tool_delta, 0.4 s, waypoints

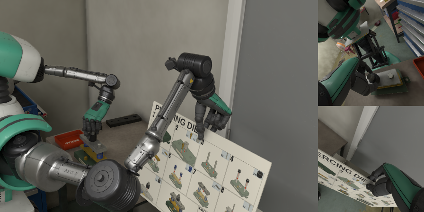R 139 504 930, -14 98 -12, 79 18 59, 0, tips 16 39 124, 25 50 126, 7 51 124, -10 43 56, -22 42 51. L -236 773 1404, -1 100 0, 59 0 80, 19, tips 15 -23 124, 15 -69 126, 7 -45 63, -10 -42 56, -22 -41 51. Base. Camera 907, 2 42 91, 100 -4 0

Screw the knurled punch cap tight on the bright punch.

R501499498t509536480i492479489m497486491r500499500l501499501 L501499501500500420505t500504500i500495500m500502507r500503506l500502505 B500500500
